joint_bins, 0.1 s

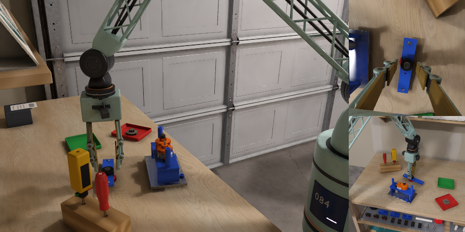R joints 33 44 101 0 35 -106, 692 -426 930, 0 0 -100, 96 -29 0, 58. Torso joints 167. Camera 932 542 1482, -42 -83 -37, -89 45 0

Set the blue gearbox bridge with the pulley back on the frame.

128 130 129 128 126 128 84 128
